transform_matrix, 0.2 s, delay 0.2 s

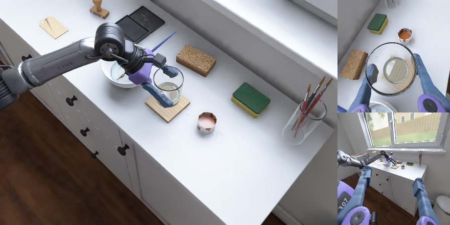R 426 -99 1117, 13 99 -7, 92 -15 -36, 100. L 507 573 886, 68 -13 -72, -19 -98 0, 85. Camera 473 62 1638, 3 50 -87, 100 -3 2
right matrix: 0.367 0.921 0.129 0.426 0.018 -0.146 0.989 -0.099 0.930 -0.360 -0.070 1.117; gripper: 0.100
left matrix: 0.705 -0.192 0.683 0.507 -0.139 -0.981 -0.133 0.573 0.696 -0.002 -0.718 0.886; gripper: 0.085

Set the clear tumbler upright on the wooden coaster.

right matrix: 0.366 0.921 0.129 0.426 0.018 -0.146 0.989 -0.099 0.930 -0.360 -0.070 1.117
left matrix: 0.705 -0.192 0.683 0.506 -0.139 -0.981 -0.132 0.572 0.696 -0.001 -0.718 0.870; gripper: 0.075
